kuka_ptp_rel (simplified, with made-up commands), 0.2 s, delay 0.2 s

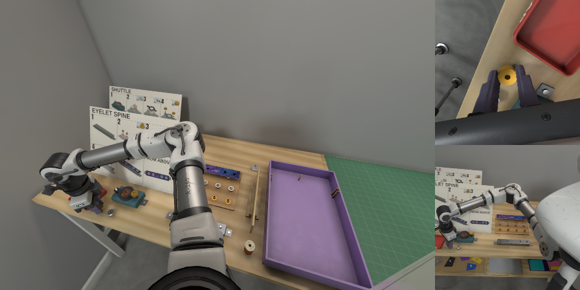R joints 15 97 -100 98 -85 79 -13, 685 286 24, 1 0 -100, 100 8 1, 23. Torso joints 592. Base. Camera 250 -28 592, 71 -25 -65, -33 -94 0

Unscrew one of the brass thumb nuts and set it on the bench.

PTP_REL {A1 -0.08, A2 -0.13, A3 -0.15, A4 -0.08, A5 -0.10, A6 -0.09, A7 0.10}
GRIP(34.3)
